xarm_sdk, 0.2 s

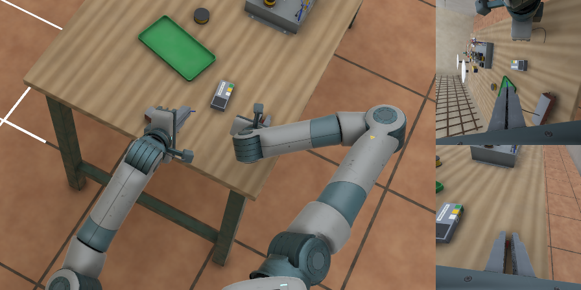R 357 -657 17, 14 -73 -67, -98 -19 0, 13. L 511 -470 168, 10 -85 -52, -32 47 -82, 2. Camera 82 297 1714, 18 -42 -89, -84 -53 9
right.set_servo_cartesian([356.9, -657.0, 16.9, 180.0, -48.1, -79.0])
right.set_gripper_position(86)
left.set_servo_cartesian([510.9, -470.3, 167.9, -122.4, -12.7, -165.1])
left.set_gripper_position(10)

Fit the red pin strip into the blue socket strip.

right.set_servo_cartesian([357.0, -657.3, 15.6, 179.8, -48.0, -79.0])
right.set_gripper_position(0)
left.set_servo_cartesian([510.8, -470.5, 167.9, -122.4, -12.7, -165.2])
left.set_gripper_position(3)
